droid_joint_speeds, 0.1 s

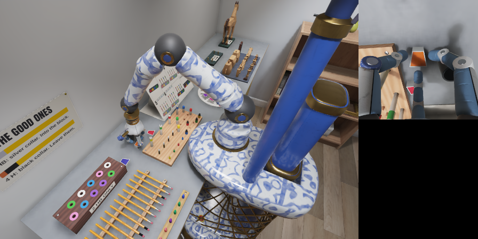R joints -25 44 -9 108 13 29 41, 484 139 41, 0 1 -100, 83 -56 0, 41, tips 0 -28 147, 25 14 147, -25 15 147. Torso joints 580. Base. Camera 10 593 822, 33 -63 -70, -88 -47 2

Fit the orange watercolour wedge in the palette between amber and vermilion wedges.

[0.04, 0.08, 0.03, 0.00, 0.02, -0.09, -0.04, 0.71, 0.000, 0.000, 0.000, 0.000, 0.000, 0.000, 0.000, 0.000, 0.000, 0.000, 0.000, 0.000, 0.00]
